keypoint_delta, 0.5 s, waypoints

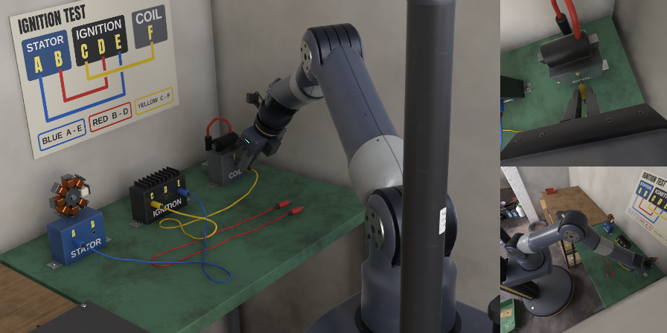R -48 720 1705, -42 83 36, 66 0 75, 11. Base. Camera 774, -2 39 92, 100 5 0

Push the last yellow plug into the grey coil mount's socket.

R497500504508499508494499492 B500500500
